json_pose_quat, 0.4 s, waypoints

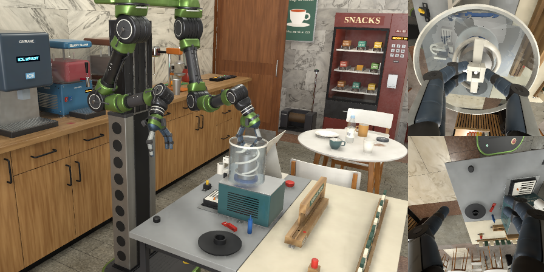R 268 -285 1092, 18 0 -98, 3 100 1, 100, tips 0 -59 145, 12 58 147, -12 58 146. L 547 -1 1086, -2 0 -100, 100 3 -2, 24, tips 0 20 144, 12 -20 146, -12 -21 146. Base. Camera 1189 -1554 1623, -47 84 -29, 87 50 3
{"right": {"position": [0.268, -0.285, 1.092], "rotation": [0.089, 0.015, 0.996, 0.002], "gripper": 0.100, "thumb": [0.000, -0.059, 0.145], "index": [0.012, 0.058, 0.147], "middle": [-0.012, 0.058, 0.146]}, "left": {"position": [0.547, -0.001, 1.086], "rotation": [0.005, -0.698, -0.716, 0.007], "gripper": 0.024, "thumb": [0.000, 0.020, 0.144], "index": [0.012, -0.020, 0.146], "middle": [-0.012, -0.021, 0.146]}, "base": [0.000, 0.000, 0.000]}

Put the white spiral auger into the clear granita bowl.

{"right": {"position": [0.269, -0.285, 1.092], "rotation": [0.090, 0.015, 0.996, 0.002]}, "left": {"position": [0.547, -0.001, 1.074], "rotation": [0.004, -0.698, -0.716, 0.007], "gripper": 0.009, "thumb": [0.000, -0.003, 0.134], "index": [0.012, 0.000, 0.138], "middle": [-0.012, 0.000, 0.138]}}
